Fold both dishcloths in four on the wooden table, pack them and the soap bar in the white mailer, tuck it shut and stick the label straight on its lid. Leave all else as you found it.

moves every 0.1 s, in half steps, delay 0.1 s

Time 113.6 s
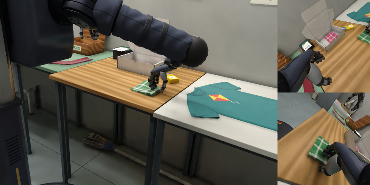C523 R527607515500600499420500560036t515521625i521573625m504573625r487573622l472574609e540540427 L434563585504596473421486440067t515494624i521413625m504413625r488412622l472410609e335516561

R499516498
hold
hold
Ri501501501
Rt500505500i500498501m500497501r500495500l500495500
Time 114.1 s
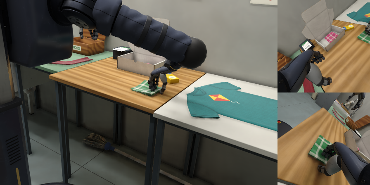C523 R526608515499600501420499560035t515521625i521572625m504571625r487573622l472574609e540541427 L433563585504596473421487440067t515494624i521413625m504413625r488412622l472410609e335516561

Rt500506500i500497501m500496501l500494500
Ri500496501r500495500l500494500
R503512497t500505500i500495500m500495500r500495500l500495500
Rt500505500i500494500m500495500r500495500l500495500
R505512496t500505500i500493500m500495500r500495500l500495500
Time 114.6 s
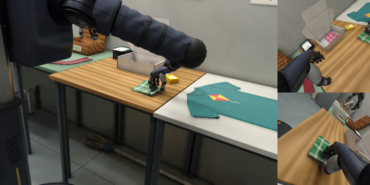C523 R526608515499600501420499560024t515528625i521568626m504567625r487566622l472567609e540541428 L433563585504596473421487440067t515494624i521413625m504413625r488412622l472410609e335516561

Rt500504500i500493500m500495500r500495500l500495500
Rt500505500i500493499m500495500r500495500l500495500
Rt499505500i500497499m500495500r500495500l500495500
Rt499505500m500495500r500494500l500495500
Rt500506500m500495500r500494500l500495500
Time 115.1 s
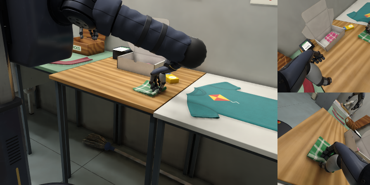C523 R526608515499600501420499560011t515534625i521561625m504560625r487557622l472558609e540541428 L433563585504596473421487440067t515494624i521413625m504413625r488412622l472410609e335516561

Rt500507499m500495500r500494500l501495500
Rt500507499i500501500m500498500r500494500l501495500
Rt500508499m500501500r500494500l500495500
Rl500495500
Rt500507499l500497500
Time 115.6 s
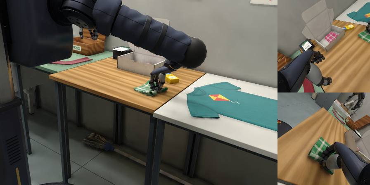C523 R527608515500600501420499560005t515540625i521561625m504558625r487549622l472551609e540541428 L433563585504596473421487440067t515494624i521413625m504413625r488412622l472410609e335516561

Rt500508497i500498500m500498500r500506499l500506500
Rt502520491i500491497m500494498
Rt504531483i500484494m500491496
Rt504530483i500483494m500491496
hold
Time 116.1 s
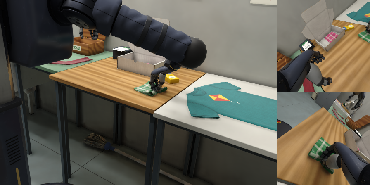C523 R527608515500600500420500560000t516548622i522560625m504557624r487554621l472556609e540541428 L433563585504596473421487440067t515494624i521413625m504413625r488412622l472410609e335516561

Rt503527485i499485494
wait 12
R499506496
R492488501e504486500
R485466506
R482444514i498484494
R479434513
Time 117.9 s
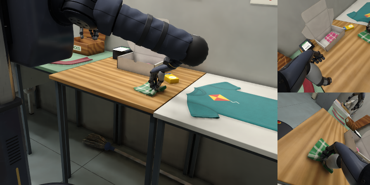C523 R525605516500600500420500560000t517549622i522561625m504556624r487555621l472556609e541539428 L434563585504596473421486440067t515494624i521413625m504413625r488412622l472410609e335516561

R474434517
R470436523
R461436537501498502500
R452432547
R442430555500498500500
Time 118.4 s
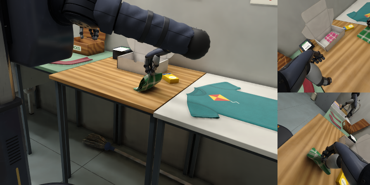C523 R518587522500600500420500560000t516549622i521561625m504556624r487555621l472556609e542534432 L434563585504596473421486440067t515494624i521413625m504413625r488412622l472410609e335516561

R439432558500496500500e494478567
R438436561e490476573
R438436561500498500500e486476572
R439436558500498500500
R439434558500498500500
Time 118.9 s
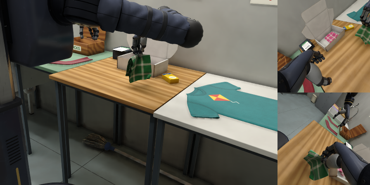C523 R502569538500600500419500558000t516549622i521561625m504556624r487555621l472556609e540529450 L434563585504596473421486440067t515494624i521413625m504413625r488412622l472410609e335516561

R439434558500498500500
R442440555502496499500
R465464536
R487486511
hold
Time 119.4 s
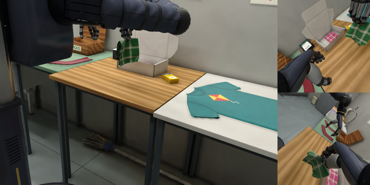C523 R487554552500600500417500556000t516549622i521561625m504556624r487555621l472556609e533523467 L433563586504596473421486440067t515494624i521413625m504413625r488412622l472410609e335516561

R503500497
hold
hold
hold
hold
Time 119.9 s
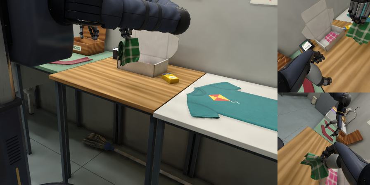C523 R487554552500600500417500556000t516549622i521561625m504556624r487555621l472556609e533523467 L434563585504596473421486440067t515494624i521413625m504413625r488412622l472410609e335516561

hold
hold
hold
hold
hold
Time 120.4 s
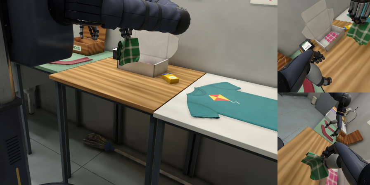C523 R487554552500600500417500556000t516549622i521561625m504556624r487555621l472556609e533523467 L434563585504596473421486440067t515494624i521413625m504413625r488412622l472410609e335516561

hold
hold
hold
hold
B506500500
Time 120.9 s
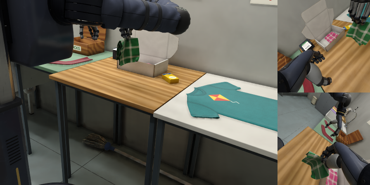C523 R487554552500600500417500556000t516549622i521561625m504556624r487555621l472556609e533523467 L434563585504596473421486440067t515494624i521413625m504413625r488412622l472410609e335516561

B517500499
B531500498
B544500498
B553500498
B558500498
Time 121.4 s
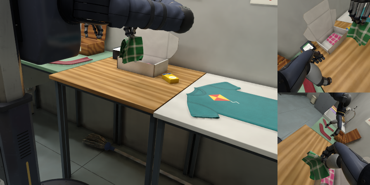C523 R496554564500600500417500556000t516549622i521561625m504556624r487555621l472556609e543523482 L442562598504596473421487441067t515494624i521413625m504413625r488412622l472410609e345516577

B559500497
B556500497
B549500498
B538500498
B526500499
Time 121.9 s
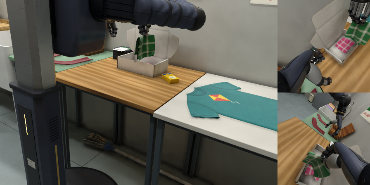C523 R513554588500600500418500557000t516549622i521561625m504556624r487555621l472556609e558523504 L459563623503596472420486441067t515494624i521413625m504413625r488412622l472410609e361516601

B512500499
hold
hold
hold
hold
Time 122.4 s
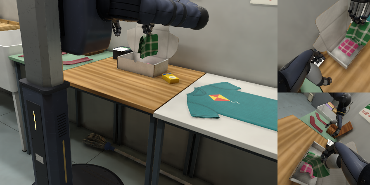C523 R515554591500600500418500557000t516549622i521561625m504556624r487555621l472556609e559523506 L462563626504596473420486442067t515494624i521413625m504413625r488412622l472410609e363516603

hold
hold
hold
hold
hold
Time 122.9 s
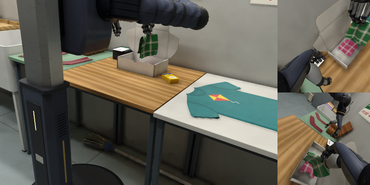C523 R515554591500600500418500557000t516549622i521561625m504556624r487555621l472556609e559523506 L462563626504596473420486441067t515494624i521413625m504413625r488412622l472410609e363516603

hold
hold
hold
hold
hold
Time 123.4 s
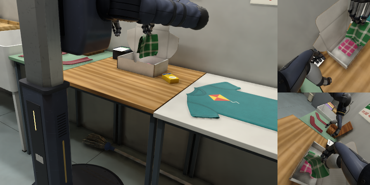C523 R515554591500600500418500557000t516549622i521561625m504556624r487555621l472556609e559523506 L462563626504596473420486441067t515494624i521413625m504413625r488412622l472410609e363516603

hold
hold
hold
hold
hold
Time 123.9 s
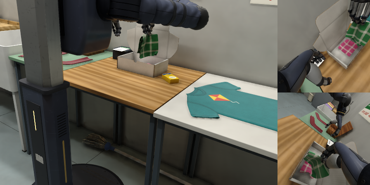C523 R515554591500600500418500557000t516549622i521561625m504556624r487555621l472556609e559523506 L462563626504596473420486441067t515494624i521413625m504413625r488412622l472410609e363516603

hold
hold
hold
hold
hold
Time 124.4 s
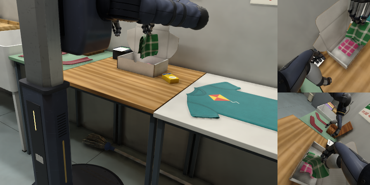C523 R515554591500600500418500557000t516549622i521561625m504556624r487555621l472556609e559523506 L462563626504596473420486441067t515494624i521413625m504413625r488412622l472410609e363516603

hold
hold
hold
hold
hold
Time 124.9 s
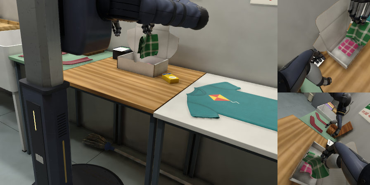C523 R515554591500600500418500557000t516549622i521561625m504556624r487555621l472556609e559523506 L462563626504596473420486441067t515494624i521413625m504413625r488412622l472410609e363516603

hold
hold
R527524513
R551548525
R545566521
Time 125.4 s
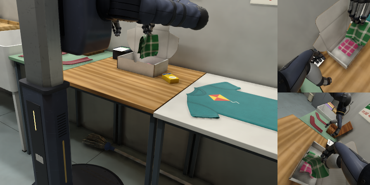C523 R517556592500600500418500557000t516549622i521561625m504556624r487555621l472556609e559523507 L462563626504596473420486441067t515494624i521413625m504413625r488412622l472410609e363516603

R524572512
R503574507
R487568510
R472556515e484522515
R462546524e481514523
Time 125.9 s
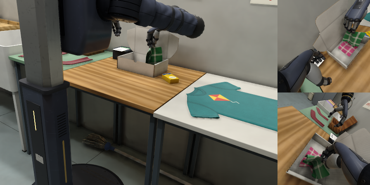C523 R522576597500600500418500557000t516549622i521561625m504556624r487555621l472556609e555533509 L462563626504596473420486441067t515494624i521413625m504413625r488412622l472410609e363516603

R457542528
R457544528
R460548524
R460550524
R460552524
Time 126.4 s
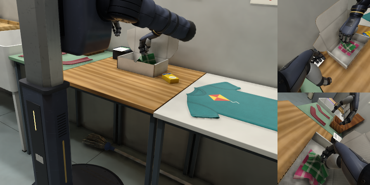C523 R512587603500600500418500557000t516549622i521561625m504556624r487555621l472556609e549537515 L462563626504596473420486441067t515494624i521413625m504413625r488412622l472410609e363516603

R460554524
R462554524
R464550523
R478530515
hold
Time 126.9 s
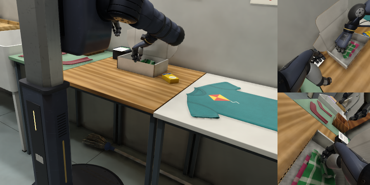C523 R502601610500600500418500557000t516549622i521561625m504556624r487555621l472556609e539544522 L462563626504596473420486441067t515494624i521413625m504413625r488412622l472410609e363516603

R500498500
hold
hold
R498482501
R495452504e510472504
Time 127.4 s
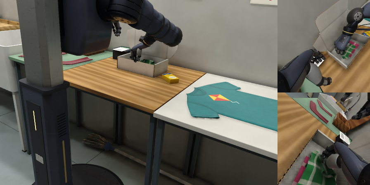C523 R501602611500600500418500557000t516549622i521561625m504556624r487555621l472556609e538545523 L462563626504596473420486441067t515494624i521413625m504413625r488412622l472410609e363516603

R494430507
R492428507
R488430509
R485432510
R483434511
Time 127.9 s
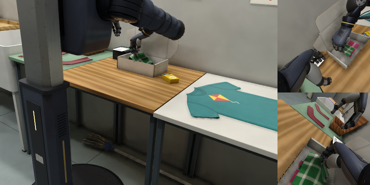C523 R499586612500600500418500557000t516549622i521561625m504556624r487555621l472556609e540537525 L462563626504596473420486441067t515494624i521413625m504413625r488412622l472410609e363516603

R481434512
R487450510
hold
R500498500
hold
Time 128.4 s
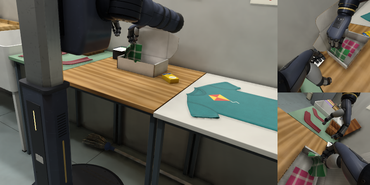C523 R495573615500600500418500557000t516549622i521561625m504556624r487555621l472556609e539530528 L462563626504596473420486441067t515494624i521413625m504413625r488412622l472410609e363516603

hold
hold
hold
hold
hold
